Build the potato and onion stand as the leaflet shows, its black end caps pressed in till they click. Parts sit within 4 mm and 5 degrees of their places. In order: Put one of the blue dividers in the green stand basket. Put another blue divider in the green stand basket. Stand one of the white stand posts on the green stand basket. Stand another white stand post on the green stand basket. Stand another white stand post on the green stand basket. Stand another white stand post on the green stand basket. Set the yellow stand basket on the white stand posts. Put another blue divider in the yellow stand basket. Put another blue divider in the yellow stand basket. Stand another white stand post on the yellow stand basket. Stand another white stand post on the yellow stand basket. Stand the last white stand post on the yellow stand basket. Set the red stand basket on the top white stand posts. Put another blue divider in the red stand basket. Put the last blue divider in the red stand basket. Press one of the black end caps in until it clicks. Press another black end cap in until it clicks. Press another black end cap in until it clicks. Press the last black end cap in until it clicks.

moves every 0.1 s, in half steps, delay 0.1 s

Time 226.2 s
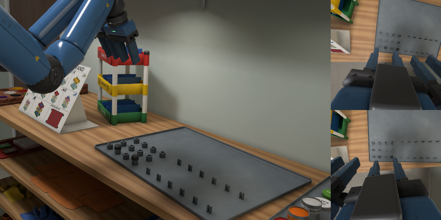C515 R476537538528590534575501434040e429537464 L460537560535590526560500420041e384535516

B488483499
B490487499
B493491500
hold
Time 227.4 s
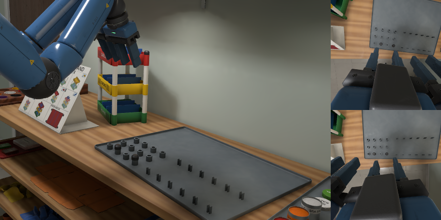C515 R478538529529590534575501434040e430537456 L462538551535590526560500420041e384535508

R499570507 L498570506500498500500
R499594507500498500500 L496594507
R498602506 L498602506
R498602506 L499602504500498500500
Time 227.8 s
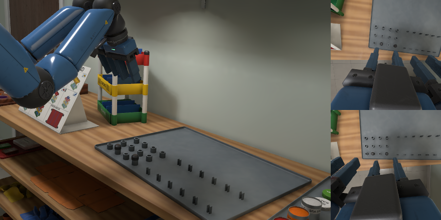C515 R477555530528590534576501435040e426544450 L461555552535590526560500420041e378543505

R498602506500498500500 L497602503
R498602506 L496604505
R498602506 L496604507501498498500
R498604509501498498500 L496604507
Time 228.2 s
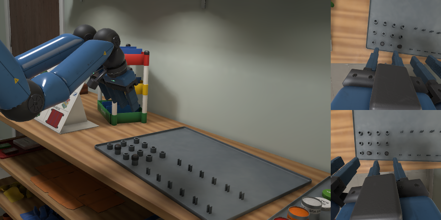C515 R477578532528590534576501435040e423549445 L461578553534590527561500421041e371548503

R498602509 L498602506
R498598506 L498596506500498500500
R499578504500498500500 L497576503
R500550503 L499550502
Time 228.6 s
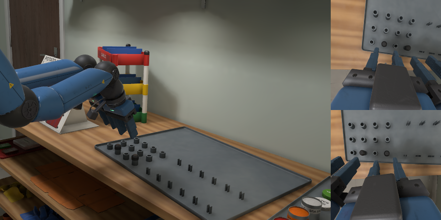C515 R477601533528590534577500436040e422550443 L460600555534590527562500422041e369550502

R499522502 L499524502
hold
hold
R500498500
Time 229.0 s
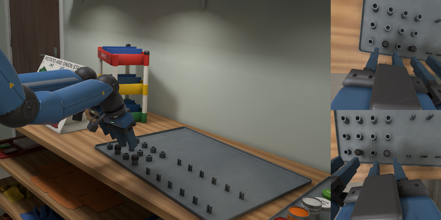C515 R477605534527590534577500437040e422550444 L460605555534590527562500422041e369550502

R502502501 L502502501
R511514509 L509514508
R520526517 L518528516500498500500
R527544523 L526544522
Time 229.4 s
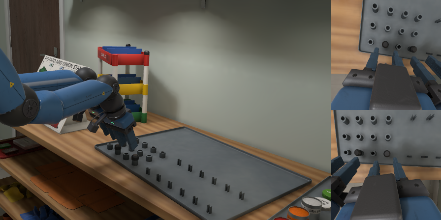C515 R478607535528590534577500437040e424548446 L461607556534590527562500422041e372548504

R529552528 L527552526
R520540520498498499500 L518540518
R509522508 L508522507
L500508500
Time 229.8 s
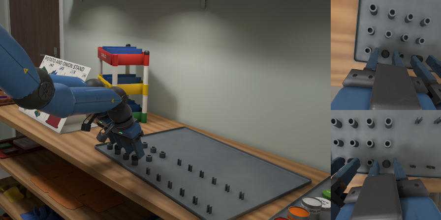C515 R483617540528590533578499437040e429540454 L466617561534590527563500422041e379541508

L498498499
hold
R500500500500500500460 L500500500500498500460
hold
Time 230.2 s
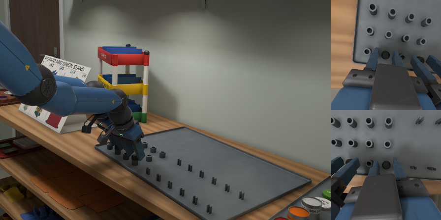C515 R483617539528590534578499437040e429540454 L466617560534590528563500422041e379540508

hold
hold
L498498499
hold
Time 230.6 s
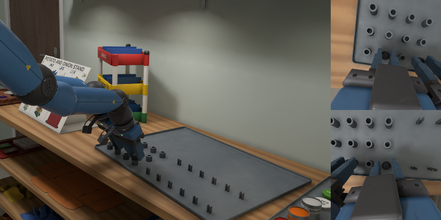C515 R483617540528590534578499437024e429540454 L466618561534590528563500423024e379540508

hold
hold
hold
hold
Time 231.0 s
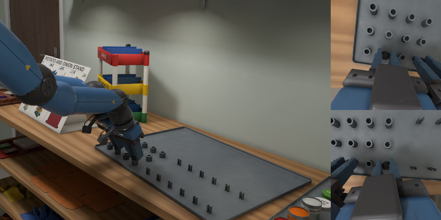C515 R483617540528590534578499437023e429540454 L466617561534590528563500423024e379540508

hold
R499500502 L500500500
hold
hold
hold
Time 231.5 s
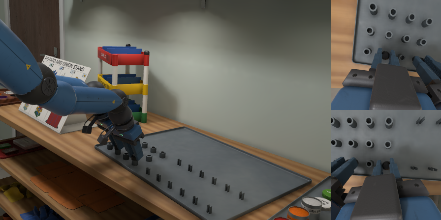C515 R483617540528590534578499437023e429539454 L466618561534590528563500423024e379540509

R502488501 L500488500
R500476500 L500476500
R498464499 L500464500
R500456497 L500454500
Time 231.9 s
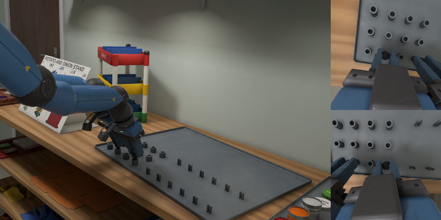C515 R483613540528590534578499437023e428541453 L466613561534590528563500423024e378542508

R504452495501502498500 L502452507501502498500
R511450494504502498500 L505450515503502497500
R518434489505502497500 L510432525502502494500
R523410486507502495500 L515410531504502493500
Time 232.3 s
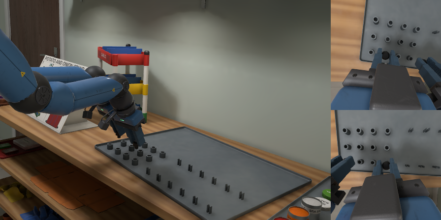C515 R486600539530588536577500436023e427545449 L468600564536589529562500422024e377542508

R523400483505500494500 L514400536507500492500
R523398483505502494500 L514398536507502492500
R526400482508502494500 L516398537505502494500
R526400482508502494500 L516398537505502494500
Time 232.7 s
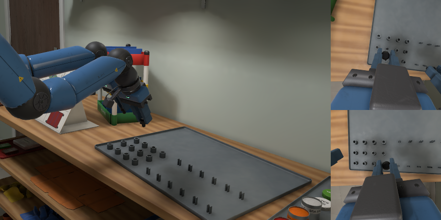C515 R491578535534585540577500436023e428546446 L471578572542585532561500421024e379539512

R524398484507502495500 L516398537507502492500
R524398484505502494500 L514398536507502492500
R524398484507502492500 L514398536507502492500
R524398484508502494500 L514398536505502494500
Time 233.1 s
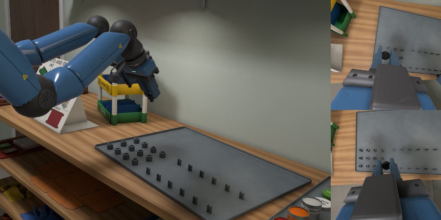C515 R496555531539581544576500435023e432544447 L474556580547581535560500420024e383532518

R524400484507502495500 L514398536505500494500
R524404484507502495500 L515402534507502492500
R517424486504500495500 L512424526505502494500
R512448489503500497500 L507448519
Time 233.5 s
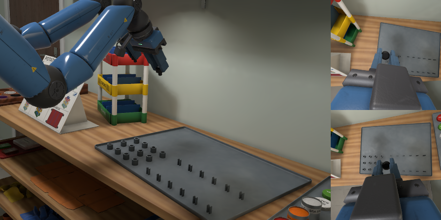C515 R501535527542577548575500434023e437539450 L477535587551577538559500420024e387522523

R505474497 L502474510501500498500
hold
R500498500
hold
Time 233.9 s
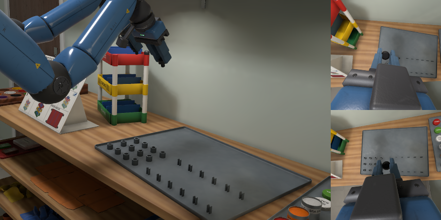C515 R502532527542577548575500434023e438537450 L478532589551577538559500420024e388520524

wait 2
B501502500
B503507501
B506515501
B510523501
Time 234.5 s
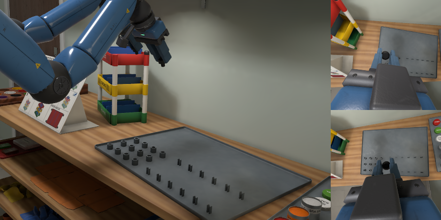C515 R501532528542577548575501434023e437537454 L477532590551577539560501420024e387520528

L495502509498500499500 B513530501
B515537502
B518544503
B521549503
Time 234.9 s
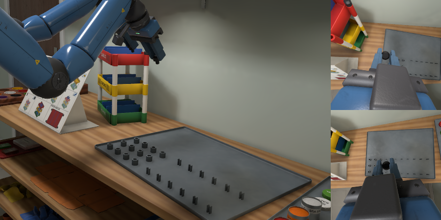C515 R495532544542577549575500434023e431537471 L471532606551577539560500420024e380520544

L497500503 B522553503
B523557503
B525560503
B527562503
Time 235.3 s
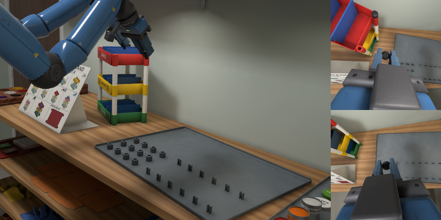C515 R485532571542577549576500435023e421537497 L460532632551577539561500421024e369520570

B527563504
B526563504
B526562503
B525560503
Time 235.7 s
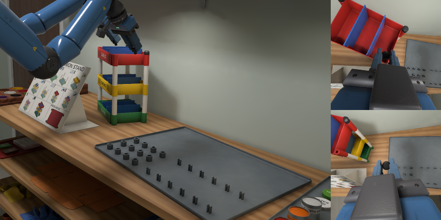C515 R473532601541577549577500436023e410537526 L447532663551577539562500421024e357520599

B524558503
B523554503
B521549503
B518544503
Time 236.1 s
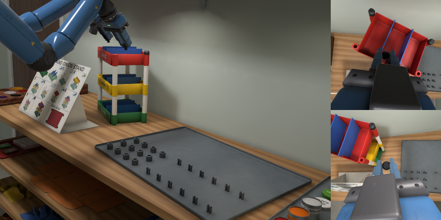C515 R461532628541577549577500437023e400537552 L435532689550577540562500422024e347520624

B516538502
B513531501
B510524501
B507516501
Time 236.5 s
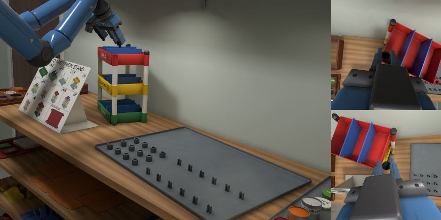C515 R454532645540577549578500437023e394537567 L427532706550577540563500422024e340520638

B504508501
hold
hold
hold
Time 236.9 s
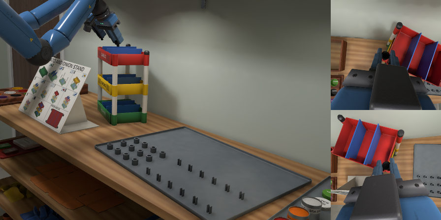C515 R453532648540577550578500437023e393537569 L426532709550577540563500422024e339520640

hold
hold
hold
R497506500494500503500 L497508500496500504500
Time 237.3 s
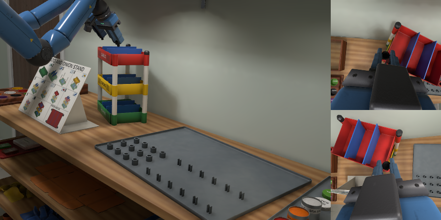C515 R453532648540577550578500437023e393537569 L426532708550577540563500422024e339520640

R496514496489500509500 L498514496492500512500
R494524492481502515500 L497524494485500519500
R491530492477502519500 L496530493481502523500
R491526495479500516500 L494526495484502520500
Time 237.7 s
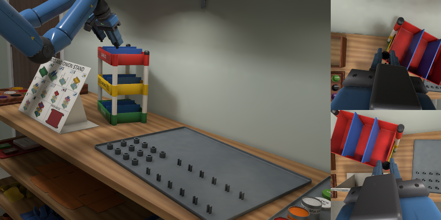C515 R452536647534585541577500437023e395533572 L425536708541585533563500422024e342512643

R494518497485500510500 L494516497489500514500
R496508499492500506500 L496508499493500507500
hold
hold
